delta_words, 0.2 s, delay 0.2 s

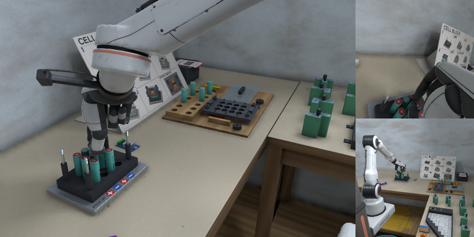R -182 373 625, -17 99 2, -27 -6 96, 2, tips 25 49 155, 25 82 157, 9 63 92, -14 60 82, -31 58 74. Base. Camera 469, 0 44 90, 100 0 0

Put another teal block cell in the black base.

R down 11 near 1 close 2t500504498i500495498m500500500r500501499l501500500 B500500500
